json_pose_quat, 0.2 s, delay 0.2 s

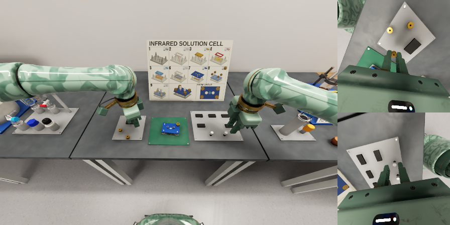R 460 -251 68, 1 0 -100, -100 0 -1, 24. L 485 141 62, 1 -1 -100, 90 43 1, 14. Base. Head 1 49. Camera 192 1 461, 66 1 -75, 1 -100 0
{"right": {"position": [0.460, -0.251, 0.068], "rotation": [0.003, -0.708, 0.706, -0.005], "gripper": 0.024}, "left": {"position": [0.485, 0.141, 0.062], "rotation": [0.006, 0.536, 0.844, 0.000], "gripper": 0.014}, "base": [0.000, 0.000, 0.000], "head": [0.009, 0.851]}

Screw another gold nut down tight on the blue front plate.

{"left": {"position": [0.480, 0.094, 0.070], "rotation": [0.004, 0.136, 0.991, -0.005], "gripper": 0.009}}
